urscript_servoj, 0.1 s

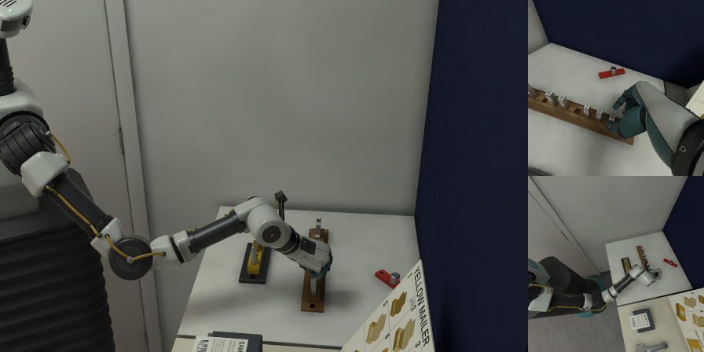R joints 31 33 76 31 -65 35, 603 -463 82, 23 34 -91, 82 -57 0, 13, tips 15 27 124, 16 67 125, 6 43 74, -10 40 66, -21 39 60. Torso joints 375. Base. Camera -86 -1623 1081, 38 79 -48, 90 -44 -1
servoj([0.5370, 0.5735, 1.3329, 0.5382, -1.1269, 0.6082])
rq_move(220)
set_thumb([0.015, 0.027, 0.124])
set_index([0.016, 0.067, 0.125])
set_middle([0.006, 0.043, 0.074])
set_ring([-0.010, 0.040, 0.066])
set_little([-0.021, 0.039, 0.060])
set_torso([0.375])
set_base([0.000, 0.000, 0.0000])

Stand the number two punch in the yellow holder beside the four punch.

servoj([0.5291, 0.5650, 1.3211, 0.5244, -1.1089, 0.6009])
rq_move(231)
set_thumb([0.015, 0.031, 0.124])
set_index([0.016, 0.065, 0.125])
set_little([-0.021, 0.039, 0.059])
set_base([0.000, 0.000, 0.0001])
